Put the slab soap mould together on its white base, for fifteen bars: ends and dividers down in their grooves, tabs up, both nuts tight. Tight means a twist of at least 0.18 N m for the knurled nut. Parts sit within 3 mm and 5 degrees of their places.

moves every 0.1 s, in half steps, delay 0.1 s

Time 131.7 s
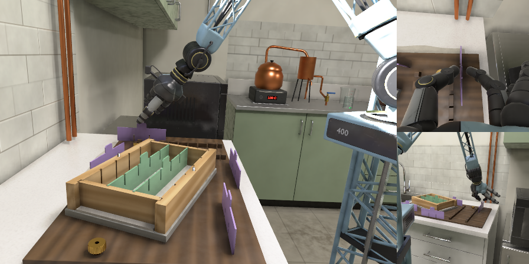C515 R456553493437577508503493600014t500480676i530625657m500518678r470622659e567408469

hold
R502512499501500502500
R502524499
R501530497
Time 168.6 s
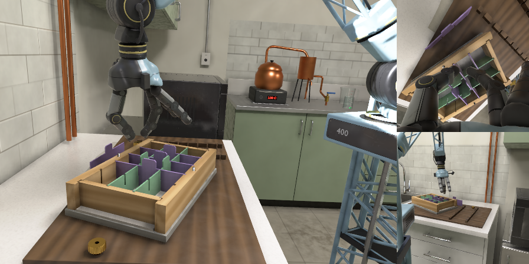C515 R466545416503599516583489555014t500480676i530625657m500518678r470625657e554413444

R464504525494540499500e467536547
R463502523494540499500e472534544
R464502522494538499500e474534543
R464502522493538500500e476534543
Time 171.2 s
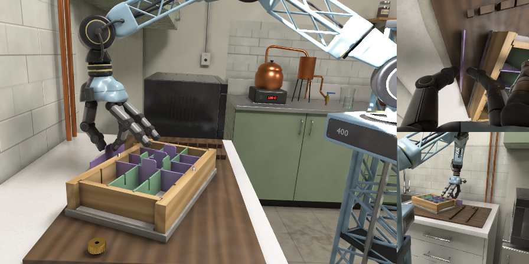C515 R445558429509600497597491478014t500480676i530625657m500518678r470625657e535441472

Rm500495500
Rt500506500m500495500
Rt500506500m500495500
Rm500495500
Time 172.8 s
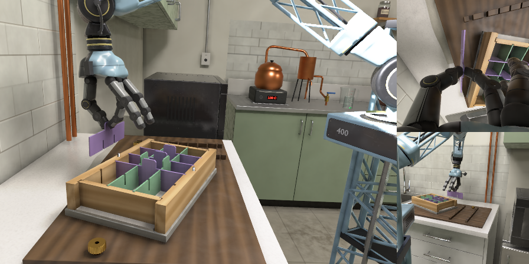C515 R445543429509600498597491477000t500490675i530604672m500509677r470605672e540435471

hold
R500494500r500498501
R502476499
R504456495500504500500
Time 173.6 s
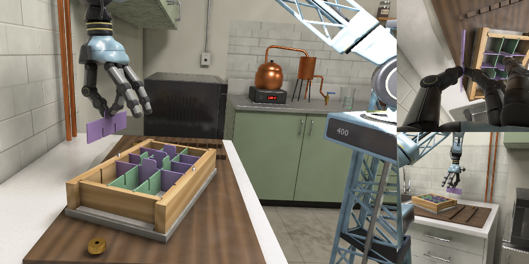C515 R446533426508600497594491468000t500490675i530596676m500509677r470599675e543431471

R526498457499538498500e508490502
R524500461499540498500e510488500
R525500463500540500500e510490500
R525498458500540500500e509492503
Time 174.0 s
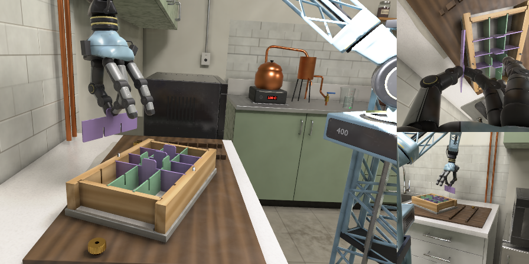C515 R452532418508600494580491441000t500490675i530596676m500509677r470599675e545428471

R526500457499538498500e509490499
R524500461497538499500e509488499
R525500458497538499500e510492500
R526498460499540498500e511488495
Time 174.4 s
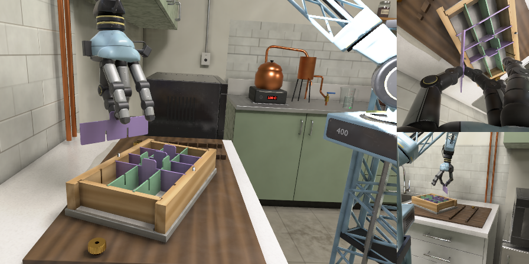C515 R457532409506600492561490421000t500490675i530596676m500509677r470599675e547425470

R526498460499540498500e511482485
R526498457500538500500e511482488
R525498458500538500500e508488494
R526500460499540498500e510486490
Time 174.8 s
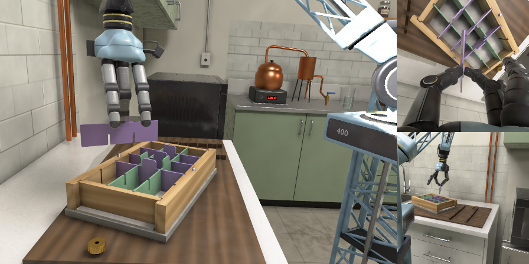C515 R461532402504599491540490409000t500490675i530596676m500509677r470599675e549423468

R524500461497540499500e514480481
R528500459498538501500e513484484
R525498458498538501500e509488492
R525500458500540500500e509486484
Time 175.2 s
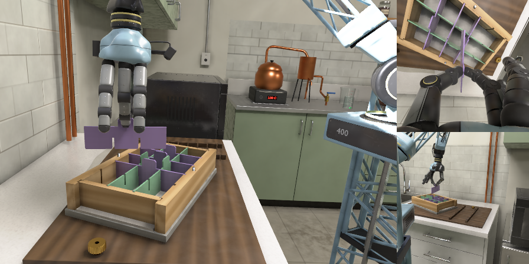C515 R466532394501599489513489401000t500490675i530596676m500509677r470599675e551420465

R525500458499540498500
R528500459500538500500
R523502462498536501500
R522510468500532500500
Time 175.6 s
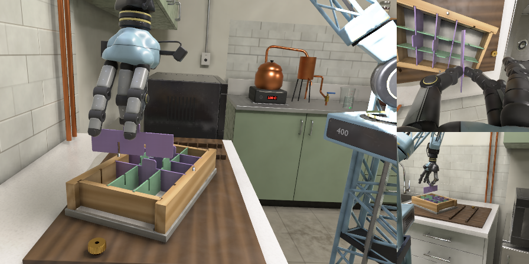C515 R472532384498599490483489402000t500490675i530596676m500509677r470599675e554415458

R514524478499522498500
R508536487499512498500
R502528496
hold
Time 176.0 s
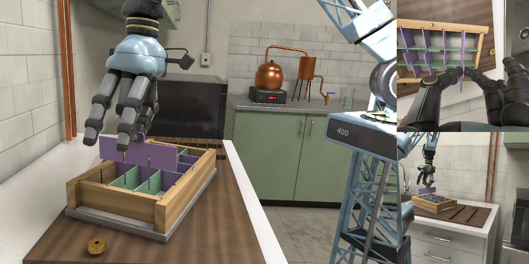C515 R474536380497599490469489405000t500490675i530596676m500509677r470599675e554414455

R502500499
hold
hold
R498508501499500503500
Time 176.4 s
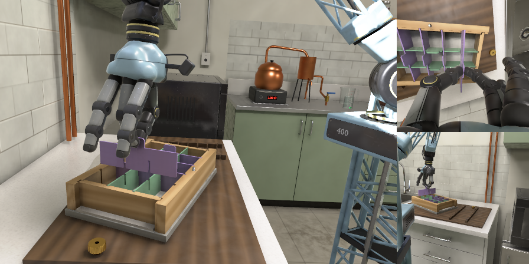C515 R474538380497599489469489406000t500490675i530596676m500509677r470599675e553415455

R498514501
R501518502
R500514500501500502500
R502510499
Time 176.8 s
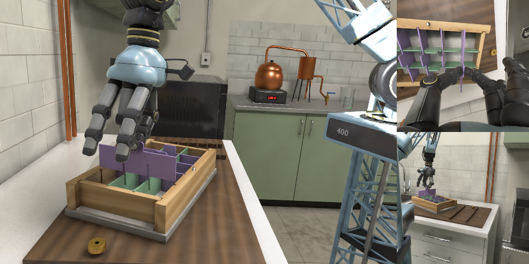C515 R474540380496599489469488406000t500490675i530596676m500509677r470599675e553415455

R502508499
R500512500
R500512500
hold
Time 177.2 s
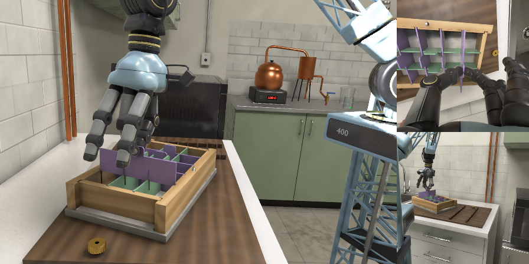C515 R474543380495599490469489406000t500490675i530596676m500509677r470599675e552416454

R500502500
hold
hold
hold
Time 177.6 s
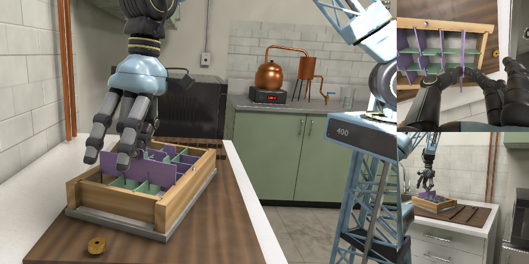C515 R474544380495599490469489406000t500490675i530596676m500509677r470599675e552416454

R500516500
R500536500499502498500
R500546500
R500542500
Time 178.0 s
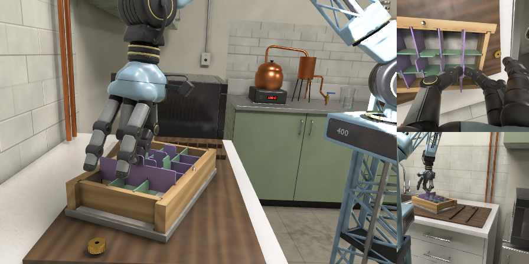C515 R474548380496599489468489406000t500490675i530596676m500509677r470599675e550418454

R500530500
R502522499
R500512500
hold
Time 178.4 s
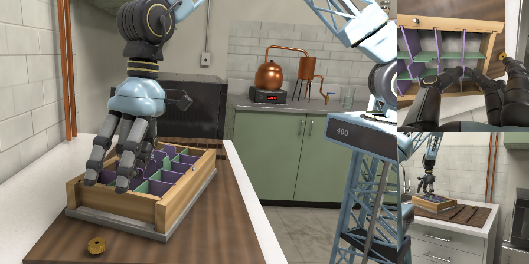C515 R474554380496599489468488406000t500490675i530596676m500509677r470599675e547420453

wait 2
Rt500511495m500481491
Rt500501500m500499500
Rt500499500m500501500
hold
Rt500499499m500500499
Rt500499500
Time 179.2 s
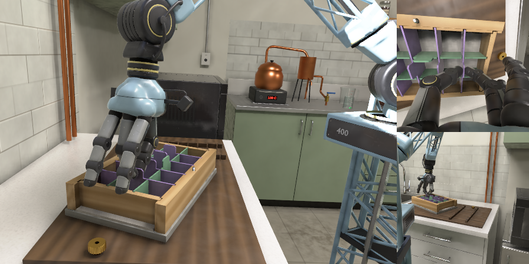C515 R474554380496599489468488406000t500488675i530596676m500512678r470599675e547421453

Rt500495500i500502499m500504500r500502499
Rt500492500i500515492m500506500r500513492
Rt500492501i500519489r500516490
Rt500496501i500518488r500515490
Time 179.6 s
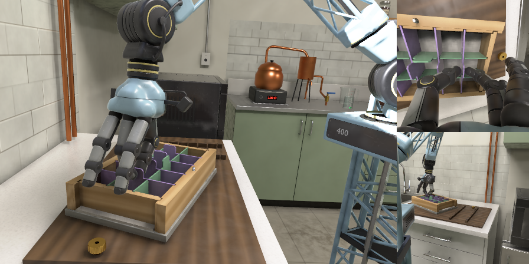C515 R474554380496599489468488406010t500483675i530604672m500516677r470606671e547421453

R500494500i500515489m500501501r500514489
R500482500i500511492r500510492
R500468500r500507494
R501458502i500502498r500504497
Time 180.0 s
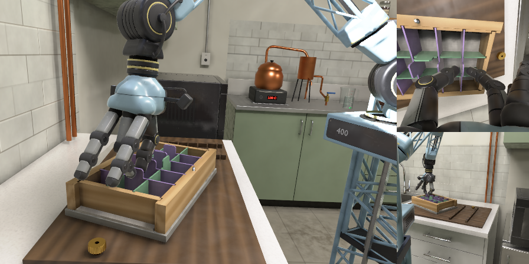C515 R474552380496599489468488406015t500480676i530623658m500518678r470622659e547420453

R501458502i500501498
R500464500i500503497
R500478500i500505496
hold
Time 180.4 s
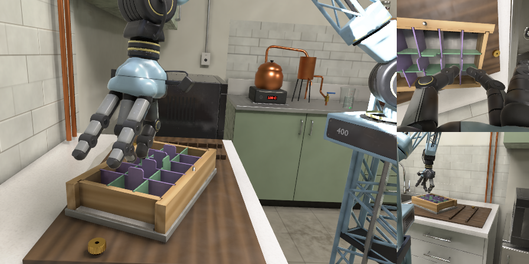C515 R474544380495599489468488406014t500480676i530621660m500518678r470625657e551417454

Ri500503497
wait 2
Rt500496501i500498501m500503501r500498501
Rt500480506i500490508m500520505r500491507
Rt500453507i500479515m500539506r500481514
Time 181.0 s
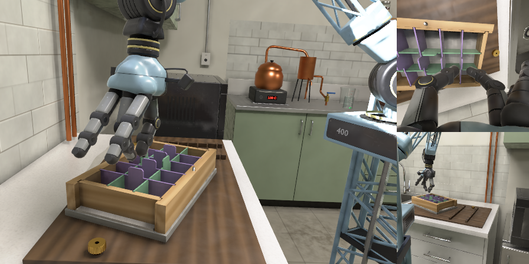C515 R474544380496599489468488406015t500480676i530624657m500518679r470624658e551416454

Rt500440501i500474516m500559500r500472517
Rt500448495i500475514m500547497r500475514
Rm500534494
Rt500483495m500517495
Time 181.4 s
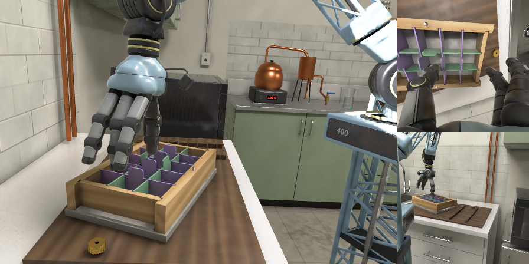C515 R474544380496599489468488406125t500425682i530598674m500574683r470597675e551416454

Rt500489496m500508497
hold
R500488500t500501498i500496500m500497499r500496500e502500506
R500470500t500506500i500493500m500493500r500492500
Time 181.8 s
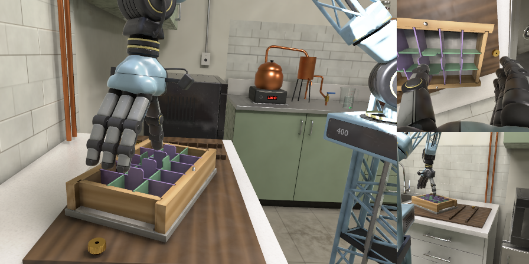C515 R474544380496599489468488406152t500408676i530591678m500590678r470591678e551416454

R499448498500498500500t500510500i500491500m500491500r500490500
R501432497502496499500t500510500i500490500m500491500r500490500
R499424496502494499500t500510500i500490500m500490500r500490500
R498422494500490500500t500508500i500490500m500490500r500490500
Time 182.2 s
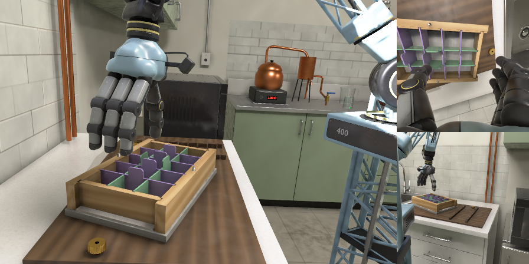C515 R474535380496599489469489405139t500417676i530580678m500580678r470580678e555414455

R497420492500484500500t500507500i500490500m500490500r500490500
R496422488502478499500t500506500i500489500m500489500r500489500
R495426482503470501500t500506500i500489500m500489500r500489500
R492434474503458501500t500507499i500489500m500489500r500489500e486512507
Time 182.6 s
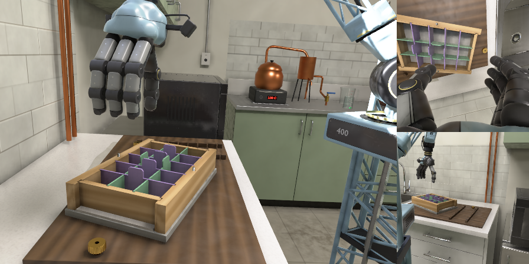C515 R474519378497599489479489403117t500426677i530567678m500567678r470567678e559410455

R492450471503450501500t500508499i500489500m500489500r500489500e462534519
R491472470504448499500t500509499i500489500m500489500r500489500e453544516
R490490468504446499500t500509500i500489500m500489500r500488500
R492496464503446501500t500510500i500489500m500489500r500488500
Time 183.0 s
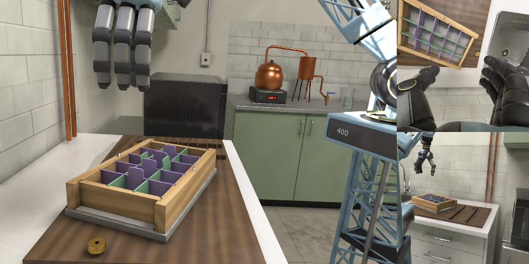C515 R472508373499600491511491401095t500435676i530553678m500553678r470553678e554415458

R493500466503446501500t500511500i500488500m500488500r500488500
R493500469503446501500t500511500i500488500m500488500r500489500
R492500467503446501500t500510500i500488500m500488500r500489500
R492500467503448501500t500510500i500489500m500489500r500489500
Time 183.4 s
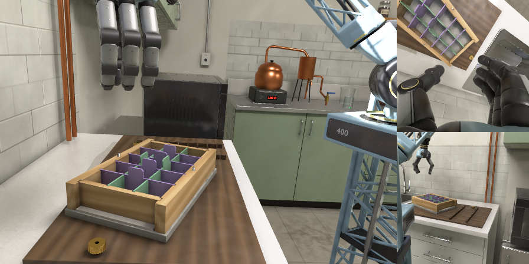C515 R471508367502600493548493412070t500446676i530539678m500540678r470539678e547421455

R493502469504448502500t500511500i500494500m500494500r500494500
R493506469502446503500t500512500i500496500m500496500r500496500
R494510467501446504500t500512500
R493516469499446503500t500504500
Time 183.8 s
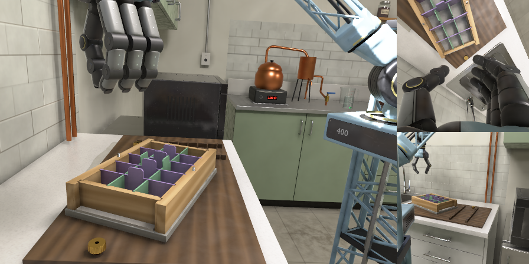C515 R469508360503600496577495436048t500458676i530530678m500530678r470530678e540427451

R493522469501446502500t500505499i500496499m500496499r500496499
R492532467502446503500t500502500i500500499m500500499r500499500
R493544466501448504500t500505500r500501500e468542486
R496558469501450504500t500504499i500499500m500499500r500499500
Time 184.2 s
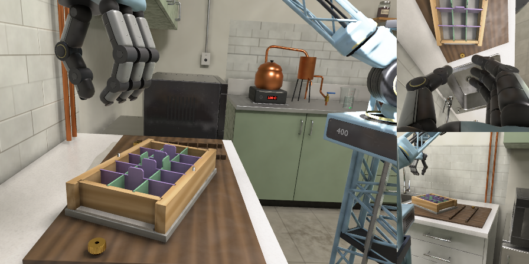C515 R467512354503600498595497469039t500465676i530527678m500527678r470527678e535434448

R495570475499454503500t500510497i500495499m500495499r500495498
R496574476499460503500t500502500i500501501m500501501r500501500e477532484
R498576480499468503500e481528484
R499578484499474503500i500503501m500503501e480532489
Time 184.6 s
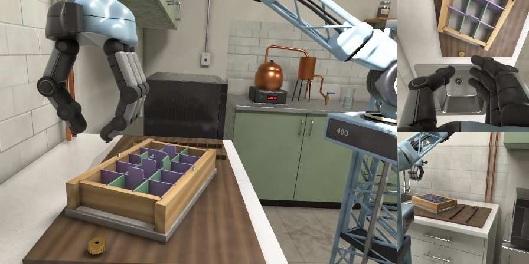C515 R466527348501600499600499505032t500471675i530526678m500526678r470526677e528444444

R498580490499480503500
R497580492499484503500
R499576491501488502500
R500576493500490500500
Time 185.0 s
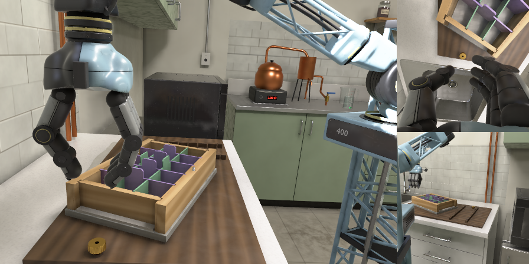C515 R466542346500600499599500517036t500469676i530528678m500528678r470528678e525450443

R499574496500494500500
R500572500498496501500
R502562499
R500554500
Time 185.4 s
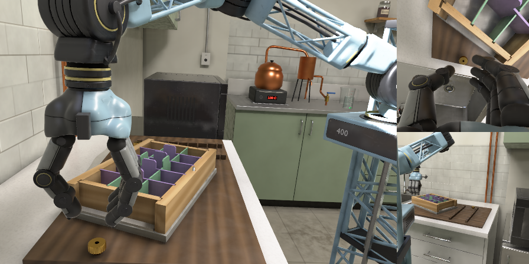C515 R466557344500600500597500522036t500469676i530528678m500528678r470528678e521457441

R500534500
R500516500
hold
hold
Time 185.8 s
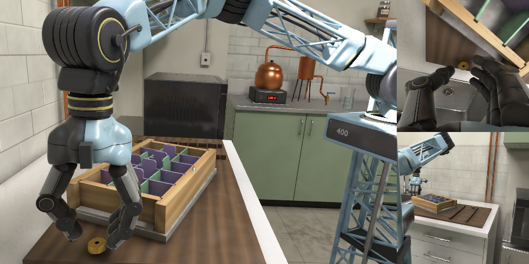C515 R466565344500600499597500523036t500469676i530528678m500528678r470528678e519460441

R500510500502498499500
R501522502
R501526502
R499522503
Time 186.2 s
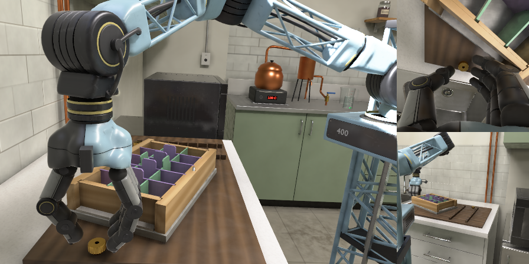C515 R466567344500600500597500523036t500469676i530528678m500528678r470528678e519462441

R500516500
R499516498
hold
hold
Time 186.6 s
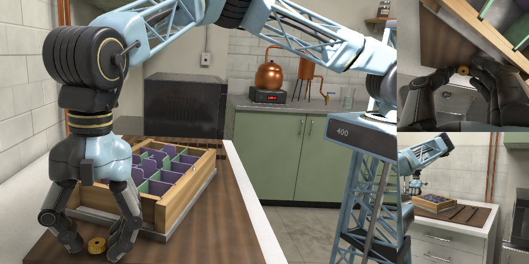C515 R466571344500600500597500523036t500469676i530528678m500528678r470528678e518464440

R501500502
Rt500503500i500496500m500496500r500497500
Rt500507500i500495500m500495500r500493500
Rt500506500i500495500m500495500r500495500
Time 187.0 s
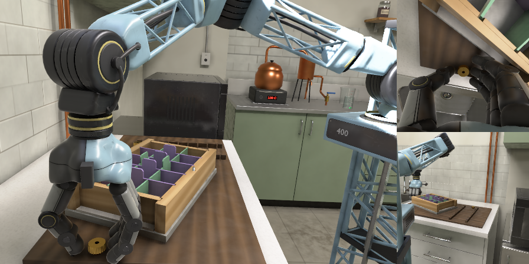C515 R466571345500600500597500523033t500471676i530527678m500527678r470527678e518464440

Ri500494500m500494500r500495500
Rt500504500i500495500m500499500r500495500
Rt500501500i500499500m500498499r500499500
Rt500505498i500499499m500496498r500499499
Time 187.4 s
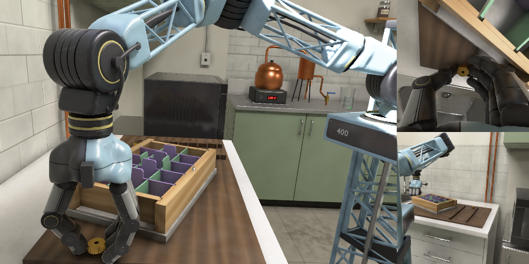C515 R466571345500600500597500523025t500475676i530520678m500524679r470520678e518464440

Rt500509497i500497499m500493498r500498499
R500494500t500511496i500496498m500493498r500497499
R500484500i500496499m500492498r500496499
R500474500i500497499m500490497
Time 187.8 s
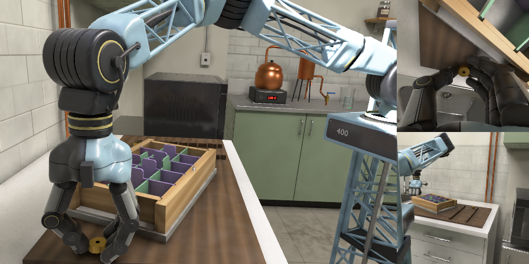C515 R466571345500600500597500523023t500479675i530517677m500525679r470519677e518464440

R500466500m500488497
R500470500t500507498r500498500
Ri500499500
hold
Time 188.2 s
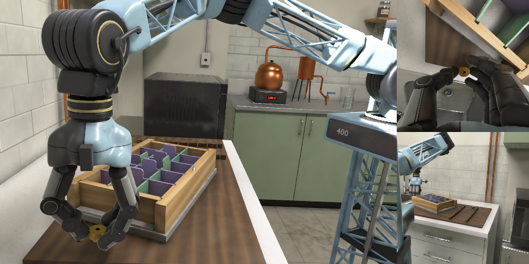C515 R466565345500600500597500523022t500479674i530516676m500525679r470516676e519461441

R500500500
hold
hold
Rt500508498i500499500m500487496
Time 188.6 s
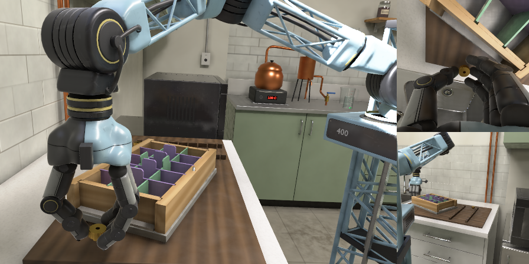C515 R466565345500600500597500523022t500479675i530515676m500525679r470515677e519460441

R500488500500498500500e501500504
R501466502e505490507
R505440507500488500500e512474514
R513418515500474500500e517462525
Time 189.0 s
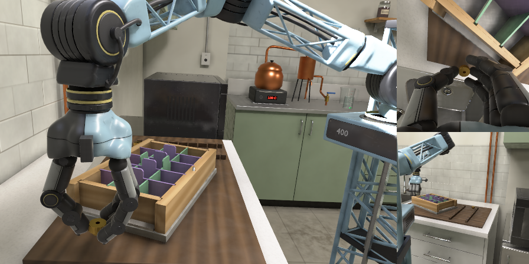C515 R466561345500600500597500525022t500479675i530514676m500525679r470515677e520460442

R521422527501454502500t500507498
R528446537500438500500
R532474543500426500500
R535492544502422499500t500506498
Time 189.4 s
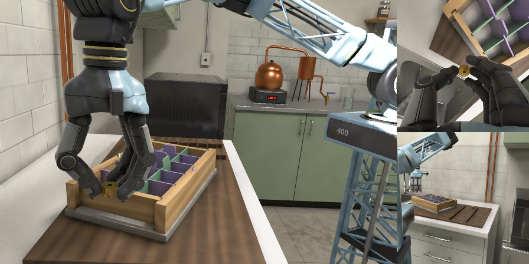C515 R470548350500600500583500556022t500479675i530514676m500525679r470515676e523453449

R537498543502422499500i500501500m500488496
R536500541502424499500
R535500544499424498500t500505498r500501500e506518561
R535500547500424500500e507520563
